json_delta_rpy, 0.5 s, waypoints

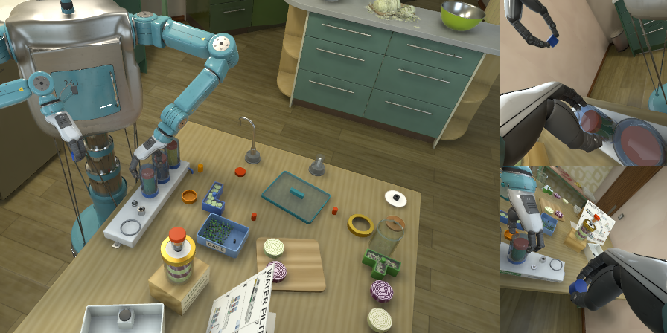R 376 -78 280, 0 0 -100, 96 28 0, 22, tips 15 25 124, 21 63 125, 4 63 125. L 390 126 158, 0 1 -100, -18 98 1, 64, tips 15 -7 124, 21 -86 125, 4 -86 125. Base. Camera 1391 -49 1146, -63 36 -69, 42 90 9

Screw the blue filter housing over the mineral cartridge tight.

{"right": {"position": {"x": -0.7, "y": 0.6, "z": -0.4}, "rotation": {"roll": 0.2, "pitch": -0.2, "yaw": 0.0}, "grip": 0.08, "thumb": {"thumb_x": 1.5, "thumb_y": 14.9, "thumb_z": -3.9}, "index": {"index_x": -0.4, "index_y": -10.4, "index_z": -3.2}, "middle": {"middle_x": 0.6, "middle_y": -5.4, "middle_z": -2.2}}, "left": {"position": {"x": -0.5, "y": -1.7, "z": -0.5}, "rotation": {"roll": 0.0, "pitch": 0.2, "yaw": 30.8}, "thumb": {"thumb_x": -0.1, "thumb_y": 0.0, "thumb_z": 0.0}, "index": {"index_x": 0.0, "index_y": 0.4, "index_z": 0.0}, "middle": {"middle_x": 0.0, "middle_y": -0.2, "middle_z": 0.0}}}
